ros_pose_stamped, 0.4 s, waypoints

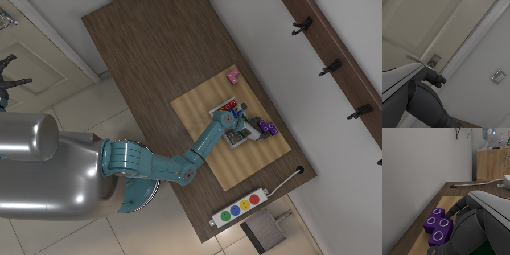R 241 -762 34, 39 -66 -64, -86 -51 0, 43, tips 15 7 124, 15 86 125, 7 44 74. L 401 237 255, 64 -76 -13, -77 -63 -7, 96, tips 15 12 123, 21 -106 124, 4 -106 125. Camera 4 -452 1371, 16 1 -99, 3 -100 -1
right_pose: {position: {x: 0.2405, y: -0.7620, z: 0.0338}, orientation: {x: 0.788, y: -0.447, z: 0.368, w: 0.209}}
right_gripper: {position: 0.0425}
right_thumb: {thumb_x: 0.0150, thumb_y: 0.0074, thumb_z: 0.1241}
right_index: {index_x: 0.0149, index_y: 0.0863, index_z: 0.1253}
right_middle: {middle_x: 0.0065, middle_y: 0.0436, middle_z: 0.0739}
left_pose: {position: {x: 0.4011, y: 0.2373, z: 0.2553}, orientation: {x: 0.670, y: -0.341, z: 0.606, w: 0.259}}
left_gripper: {position: 0.0960}
left_thumb: {thumb_x: 0.0151, thumb_y: 0.0119, thumb_z: 0.1231}
left_index: {index_x: 0.0212, index_y: -0.1056, index_z: 0.1243}
left_middle: {middle_x: 0.0041, middle_y: -0.1061, middle_z: 0.1253}

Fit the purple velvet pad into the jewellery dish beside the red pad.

right_pose: {position: {x: 0.2403, y: -0.7622, z: 0.0340}, orientation: {x: 0.788, y: -0.447, z: 0.368, w: 0.209}}
right_gripper: {position: 0.0204}
right_thumb: {thumb_x: 0.0159, thumb_y: 0.0186, thumb_z: 0.1237}
right_index: {index_x: 0.0158, index_y: 0.0737, index_z: 0.1248}
right_middle: {middle_x: 0.0065, middle_y: 0.0436, middle_z: 0.0719}
left_pose: {position: {x: 0.4009, y: 0.2371, z: 0.2550}, orientation: {x: 0.672, y: -0.338, z: 0.607, w: 0.256}}
